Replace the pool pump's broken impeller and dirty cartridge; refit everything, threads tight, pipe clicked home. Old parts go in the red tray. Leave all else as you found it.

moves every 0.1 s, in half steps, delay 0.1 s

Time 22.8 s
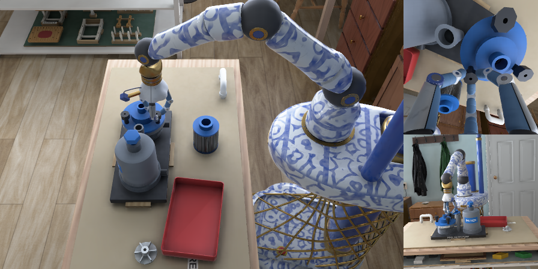C552 R467732455500600500484500599020t500482646i515510646m484510645e537629439

R503496503500384500500
R501496504501388502500
R501496504501386502500
R501496504502386499500i468478472m532479474
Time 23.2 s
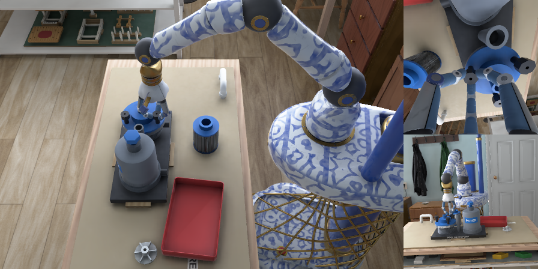C552 R467732455500600500420500559020t500482646i515510646m484510645e537628444

R501496504502384499500
R501496504500386500500
R501496504500386500500
R501496504500388500500
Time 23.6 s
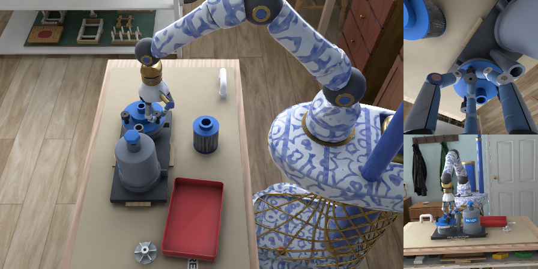C552 R467732455500600500403500475020t500482646i516510646m485511645e538628450

R501496504500384500500
R501496504503386501500
R501496504503388501500
R501496504500384500500
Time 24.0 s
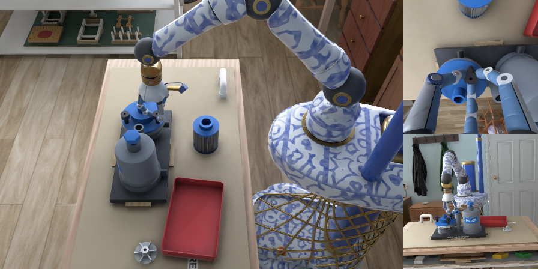C552 R467732455500600500467500406020t500482646i516510646m485511645e539629458

R501496504500386500500
R501496504500386500500m531478474
R501496504500386500500
R501496504500384500500
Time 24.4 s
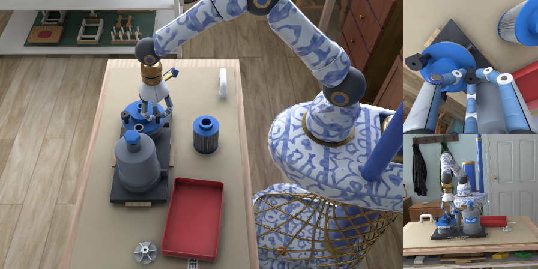C552 R467732455500600500541500409020t500482646i515510646m484511646e539631464

R501496504502386499500
R501496504502390499500
R503498503500402500500
R503498503500424500500
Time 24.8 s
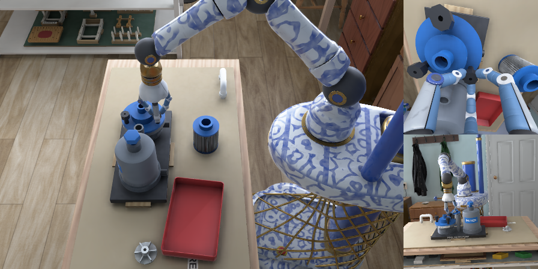C552 R467732455500600500596500473020t500482646i515510646m484510646e540634470

R503496503500456500500
hold
hold
Ri469478473
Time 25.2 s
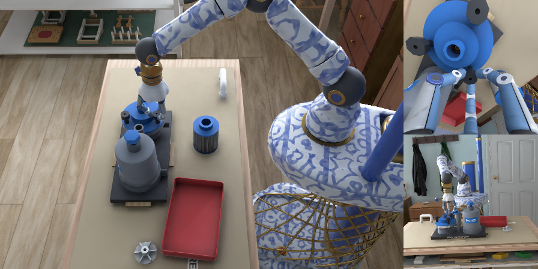C552 R467731455499600500599501510020t500482646i515509646m484510645e540635473

Rt500523487i475482481m525483482
R503496501t500508496i491493495m509494495
R503496501500504500500t500499500i500501500m500500501
Rt500499500i501501500m499501500
Rt500499500i501501500m499501500
R500496500t500499499i502501499m499501499
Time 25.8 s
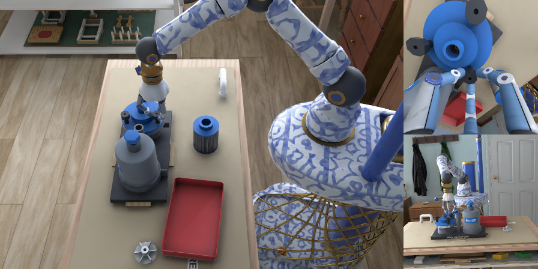C552 R467731455499600500600501509025t500479647i517510646m482510647e540635473

R500494500499506498500t500498499m498501499
R500496500500530500500i502501500m498501499
R500498500500560500500m499501500
R502498499500588500500t500499500i502501500
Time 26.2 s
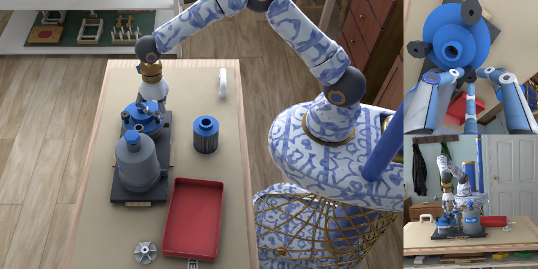C552 R467730456500600500600500499029t500477646i518511645m480512646e540634472

R500498500500606500500i502501501
R500500500500612500500
R500500500500616500500i502500501m499500501
R499500498498614501500
